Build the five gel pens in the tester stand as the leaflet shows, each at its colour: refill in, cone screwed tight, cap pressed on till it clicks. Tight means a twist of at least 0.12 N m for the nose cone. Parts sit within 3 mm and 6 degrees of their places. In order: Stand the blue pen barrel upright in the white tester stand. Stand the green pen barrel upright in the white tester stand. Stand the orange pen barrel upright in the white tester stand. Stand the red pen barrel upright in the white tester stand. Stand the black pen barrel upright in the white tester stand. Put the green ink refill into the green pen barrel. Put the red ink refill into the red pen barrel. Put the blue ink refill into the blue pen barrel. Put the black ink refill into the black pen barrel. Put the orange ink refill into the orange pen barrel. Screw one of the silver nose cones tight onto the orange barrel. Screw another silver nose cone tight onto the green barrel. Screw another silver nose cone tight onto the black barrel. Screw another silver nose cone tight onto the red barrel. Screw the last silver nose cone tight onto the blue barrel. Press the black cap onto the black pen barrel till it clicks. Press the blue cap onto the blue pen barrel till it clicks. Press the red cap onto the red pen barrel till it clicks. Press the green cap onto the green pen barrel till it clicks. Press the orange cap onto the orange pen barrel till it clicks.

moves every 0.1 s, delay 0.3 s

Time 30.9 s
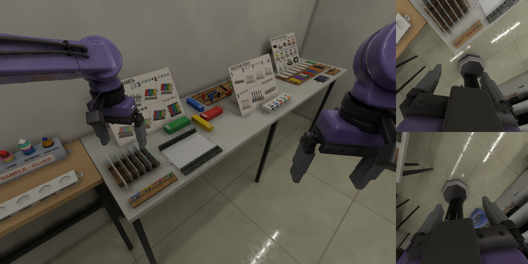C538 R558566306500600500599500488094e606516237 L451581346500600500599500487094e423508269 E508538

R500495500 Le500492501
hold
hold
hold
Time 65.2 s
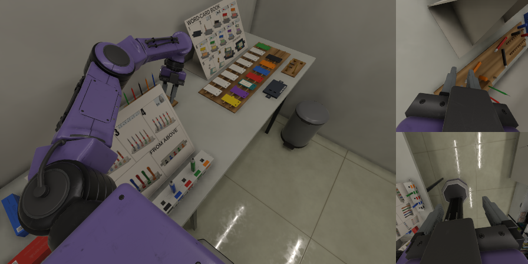C553 R587563274500600500581500442094e598511191 L466637394473585455406467494028e449563347 E536554

L465519505503524484500
L472519501502519488500
L480518498502513492500
L489513497
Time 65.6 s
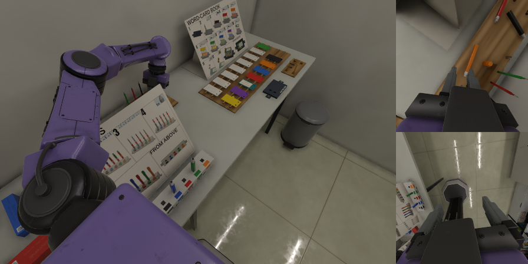C553 R587563274500600500581500442094e598511191 L451644398482592465404492528028e434566344 E536554

hold
hold
hold
L499508496
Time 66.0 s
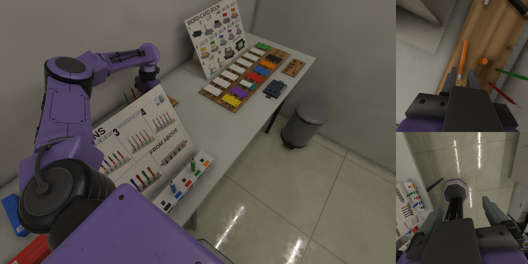C553 R587563274500600500581500442094e598511191 L445650398486594469409500542028e426568341 E536554

L498516492
L497523491
L496523492
L497519493
L499512495
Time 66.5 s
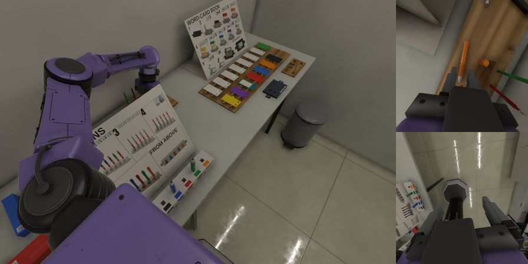C553 R587563274500600500581500442094e598511191 L444653397486594469409500542028e425569341 E536554

L500506498
hold
L500500500
hold
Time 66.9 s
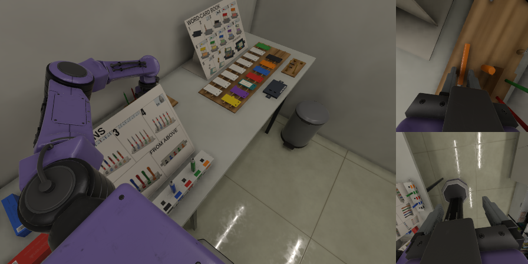C553 R587563274500600500581500442094e598511191 L443660394486594469409500542028e424571341 E536554

hold
L500500500500500500472
hold
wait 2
L500498500
